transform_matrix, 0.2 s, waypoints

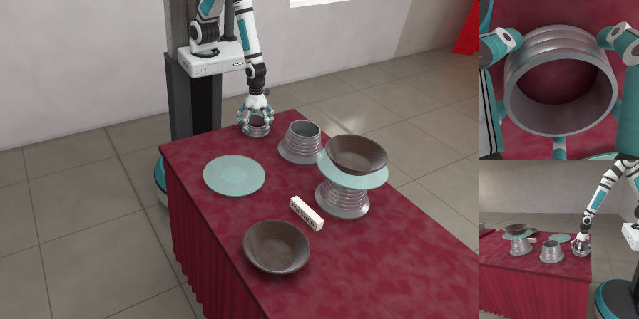R 476 76 39, 12 2 -99, 89 -44 10, 122, tips 0 -68 147, 66 -21 147, 41 56 147, -41 57 147, -66 -21 147. Base. Camera 1663 -649 945, -68 37 -63, 45 89 5
matrix: 0.433 0.894 0.117 0.476 0.899 -0.438 0.018 0.076 0.067 0.097 -0.993 0.039; gripper: 0.122; thumb: 0.000 -0.068 0.147; index: 0.066 -0.021 0.147; middle: 0.041 0.056 0.147; ring: -0.041 0.057 0.147; little: -0.066 -0.021 0.147
base: 0.000 0.000 0.000

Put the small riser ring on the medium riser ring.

matrix: 0.433 0.893 0.119 0.475 0.899 -0.438 0.018 0.075 0.069 0.099 -0.993 0.037; gripper: 0.117; thumb: 0.000 -0.067 0.147; index: 0.060 -0.019 0.147; middle: 0.037 0.051 0.147; ring: -0.038 0.052 0.147; little: -0.060 -0.019 0.147
